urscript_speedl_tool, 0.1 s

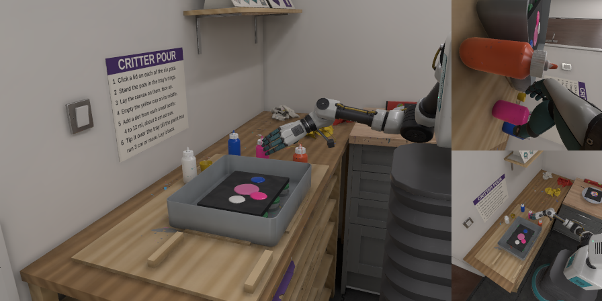R 163 460 1383, -63 58 52, -64 -1 -77, 76, tips 15 2 125, 21 93 126, 4 92 125, -13 92 122, -28 92 108. Base. Camera 568, -1 32 95, 100 4 0

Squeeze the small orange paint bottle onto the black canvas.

speedl(in_tool([0.025, -0.012, -0.029, -0.04, 0.69, 0.60]), a=5)
rq_move(65)
set_thumb([0.000, 0.013, 0.000])
set_index([0.000, 0.000, 0.000])
set_middle([0.000, 0.000, 0.000])
set_ring([0.000, 0.000, 0.000])
set_little([0.000, 0.000, 0.000])
set_base([0.000, 0.000, 0.00])
